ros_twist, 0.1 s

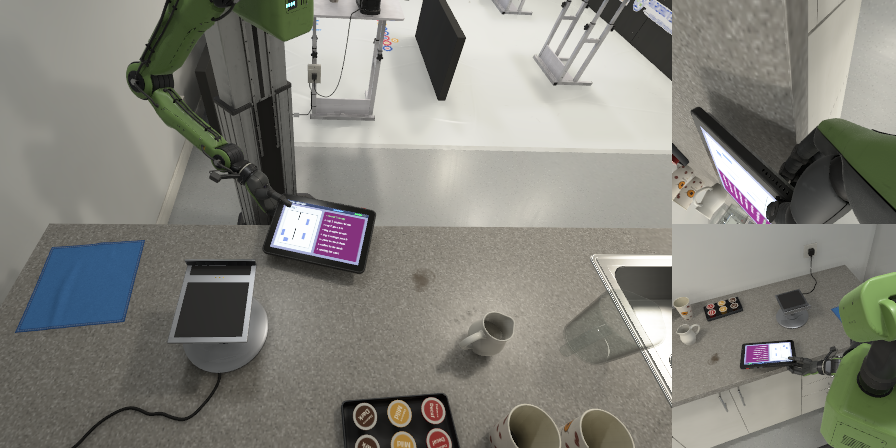R 381 -278 972, 94 20 29, 29 1 -96, 12, tips 18 36 123, 21 64 126, 4 61 126, -12 55 121. Camera 849 -652 1674, -39 47 -79, 73 68 5

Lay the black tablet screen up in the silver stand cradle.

twist: {linear: {x: 0.029, y: -0.040, z: 0.044}, angular: {x: -0.26, y: -0.01, z: 0.27}}
gripper: {position: 0.000}
thumb: {thumb_x: 0.000, thumb_y: 0.000, thumb_z: 0.000}
index: {index_x: 0.000, index_y: 0.000, index_z: 0.000}
middle: {middle_x: 0.000, middle_y: 0.000, middle_z: 0.000}
ring: {ring_x: 0.000, ring_y: 0.000, ring_z: 0.000}
